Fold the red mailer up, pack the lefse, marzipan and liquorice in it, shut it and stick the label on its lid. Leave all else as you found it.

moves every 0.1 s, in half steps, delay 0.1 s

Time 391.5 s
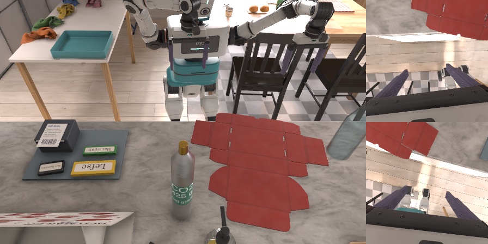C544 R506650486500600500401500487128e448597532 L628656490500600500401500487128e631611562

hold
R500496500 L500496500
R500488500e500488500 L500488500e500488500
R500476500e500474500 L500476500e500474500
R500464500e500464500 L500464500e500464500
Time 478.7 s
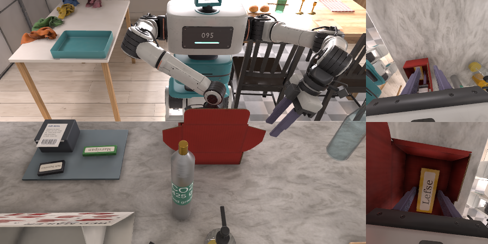C544 R527693413500600500498500600072e463598441 L572645392467594503500503400045e626602456

R499490498
R500466500
R497434499 L497502499
R488400501 L494508499
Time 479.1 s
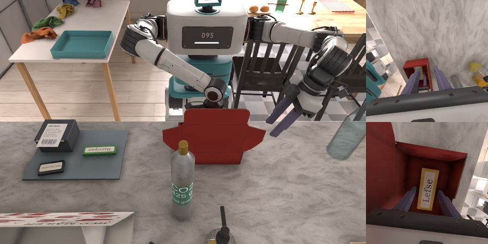C544 R527688412500600500498500600072e462597441 L572646392467594503500503400045e626602455

R465390502 L487516499497500499500
R422418502 L482522498
R385456501502498499494e399472532 L479526497496498498500
R367484500 L475528495494498499500
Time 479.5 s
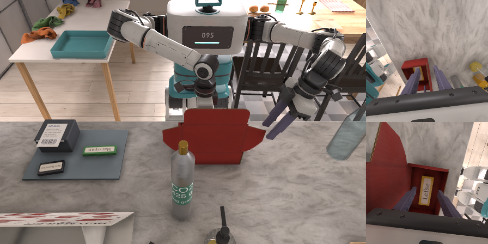C544 R515668412500600500498500600072e452587446 L569649392467595502500502400045e626603455

R361496502501498502500 L479526497496498501500
R361500502 L484520498
R362502499501498502500 L492512498498498501460
R361502497501498502500e413516556 L496506501500500500460
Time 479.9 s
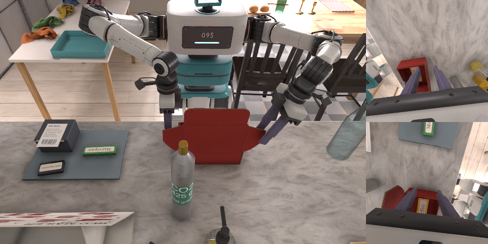C544 R484667413501600500496500600066e427587455 L565654391467595499501499400045e626605455

R360502496501498502500e424518559 L500500500500500500460
R364500488501498502500e435524554
R362500482501498502500e446526546 L500500500500500500477
R363500476499498503500e457522541
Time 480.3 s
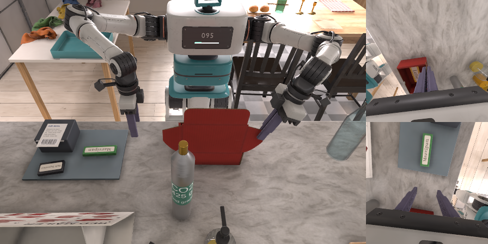C544 R454667411501600501494499600066e409592468 L565655391467595498502499400003e626606455

R370506472499498503500
R386520471 L500500500
R412534473
R449544479
